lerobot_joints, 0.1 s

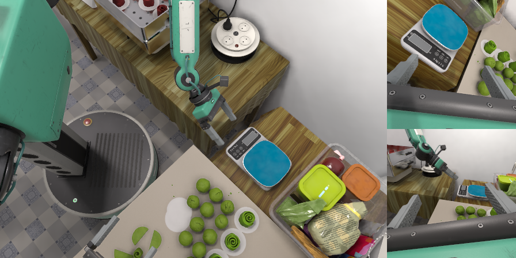R joints -38 37 47 132 129 -62 104, 358 -364 247, 57 82 -7, 81 -54 23, 110. L joints 105 16 -134 111 9 -37 -40, 599 -47 112, 60 -54 -59, -40 -84 36, 110. Torso joints 553. Camera 500 -357 906, 0 36 -93, 100 1 0
{"right_j1.pos": -37.5, "right_j2.pos": 36.5, "right_j3.pos": 47.0, "right_j4.pos": 131.6, "right_j5.pos": 128.5, "right_j6.pos": -62.2, "right_j7.pos": 104.0, "right_grip.pos": 100, "left_j1.pos": 105.4, "left_j2.pos": 15.5, "left_j3.pos": -133.7, "left_j4.pos": 111.1, "left_j5.pos": 8.6, "left_j6.pos": -36.7, "left_j7.pos": -39.9, "left_grip.pos": 100, "t1.pos": 552.8}

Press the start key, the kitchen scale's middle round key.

{"right_j1.pos": -37.5, "right_j2.pos": 36.4, "right_j3.pos": 46.8, "right_j4.pos": 131.5, "right_j5.pos": 128.4, "right_j6.pos": -62.2, "right_j7.pos": 103.8, "right_grip.pos": 100, "left_j1.pos": 103.0, "left_j2.pos": 15.3, "left_j3.pos": -131.4, "left_j4.pos": 108.4, "left_j5.pos": 10.8, "left_j6.pos": -36.0, "left_j7.pos": -43.7, "left_grip.pos": 64, "t1.pos": 554.0}
